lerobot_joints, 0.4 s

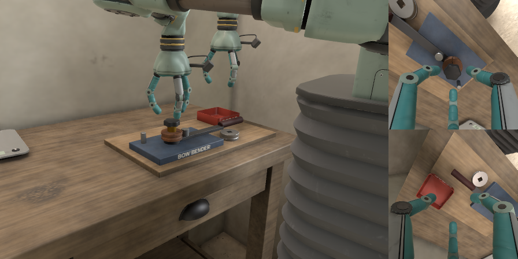R joints 94 32 -88 88 -125 116 107, 550 -175 172, 0 0 -100, 0 100 0, 75, tips 0 -46 147, 40 23 146, -40 23 146. L joints 96 21 -99 88 -115 100 -172, 534 75 124, -1 0 -100, -88 47 1, 57, tips 0 37 147, 32 -18 147, -32 -18 147. Torso joints 416. Base. Camera -10 635 331, 61 -73 -32, -76 -65 3
{"right_j1.pos": 94.5, "right_j2.pos": 32.4, "right_j3.pos": -87.8, "right_j4.pos": 88.1, "right_j5.pos": -125.3, "right_j6.pos": 116.2, "right_j7.pos": 107.2, "right_grip.pos": 53, "right_thumb_x.pos": 0.0, "right_thumb_y.pos": -45.7, "right_thumb_z.pos": 146.8, "right_index_x.pos": 39.8, "right_index_y.pos": 22.6, "right_index_z.pos": 146.4, "right_middle_x.pos": -39.8, "right_middle_y.pos": 22.5, "right_middle_z.pos": 146.4, "left_j1.pos": 96.3, "left_j2.pos": 20.5, "left_j3.pos": -99.4, "left_j4.pos": 87.9, "left_j5.pos": -114.5, "left_j6.pos": 99.9, "left_j7.pos": -172.3, "left_grip.pos": 40, "left_thumb_x.pos": 0.0, "left_thumb_y.pos": 36.7, "left_thumb_z.pos": 146.8, "left_index_x.pos": 31.7, "left_index_y.pos": -18.1, "left_index_z.pos": 146.8, "left_middle_x.pos": -31.5, "left_middle_y.pos": -18.1, "left_middle_z.pos": 146.8, "t1.pos": 415.9, "forward.pos": 0.0, "left.pos": 0.0, "turn_left.pos": 0.0}

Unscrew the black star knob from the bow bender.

{"right_j1.pos": 94.6, "right_j2.pos": 32.3, "right_j3.pos": -87.8, "right_j4.pos": 87.9, "right_j5.pos": -125.2, "right_j6.pos": 116.2, "right_j7.pos": 107.1, "right_grip.pos": 53, "right_thumb_x.pos": 0.0, "right_thumb_y.pos": -46.5, "right_thumb_z.pos": 146.9, "right_index_x.pos": 40.1, "right_index_y.pos": 22.7, "right_index_z.pos": 146.5, "right_middle_x.pos": -40.2, "right_middle_y.pos": 22.7, "right_middle_z.pos": 146.5, "left_j1.pos": 95.5, "left_j2.pos": 20.3, "left_j3.pos": -99.6, "left_j4.pos": 87.6, "left_j5.pos": -114.8, "left_j6.pos": 99.3, "left_j7.pos": -172.0, "left_grip.pos": 41, "left_thumb_x.pos": 0.0, "left_thumb_y.pos": 36.7, "left_thumb_z.pos": 146.8, "left_index_x.pos": 32.0, "left_index_y.pos": -18.2, "left_index_z.pos": 146.9, "left_middle_x.pos": -31.9, "left_middle_y.pos": -18.2, "left_middle_z.pos": 146.9, "t1.pos": 415.9, "forward.pos": 0.1, "left.pos": 0.2, "turn_left.pos": 0.0}
